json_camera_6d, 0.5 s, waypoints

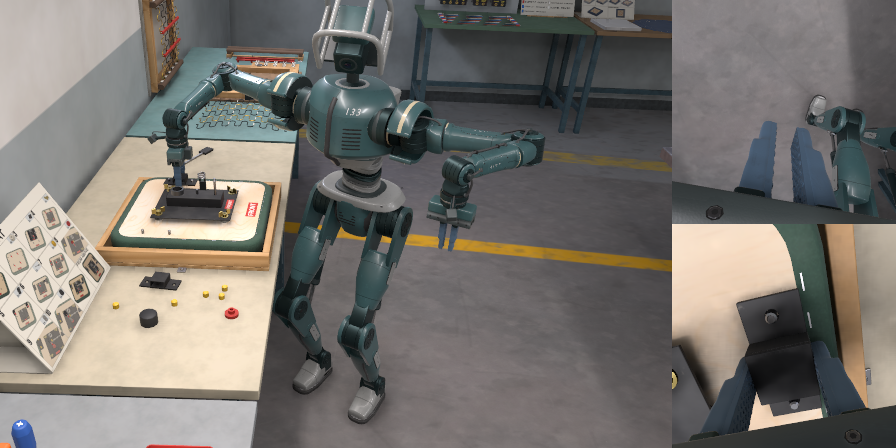R -515 -149 2112, -4 87 49, 0 -49 87, 44. L 281 52 1625, -5 86 51, -90 -26 35, 14. Base. Camera 1030, 4 -87 -50
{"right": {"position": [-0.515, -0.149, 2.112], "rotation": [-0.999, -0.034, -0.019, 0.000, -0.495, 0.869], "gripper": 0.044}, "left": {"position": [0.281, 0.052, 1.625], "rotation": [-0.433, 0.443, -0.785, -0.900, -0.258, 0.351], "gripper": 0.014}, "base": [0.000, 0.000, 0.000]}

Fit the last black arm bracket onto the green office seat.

{"right": {"position": [-0.515, -0.151, 2.111], "rotation": [-0.999, -0.038, -0.024, -0.002, -0.500, 0.866], "gripper": 0.059}, "left": {"position": [0.280, 0.051, 1.624], "rotation": [-0.433, 0.443, -0.785, -0.900, -0.259, 0.351], "gripper": 0.014}, "base": [0.000, 0.000, 0.000]}
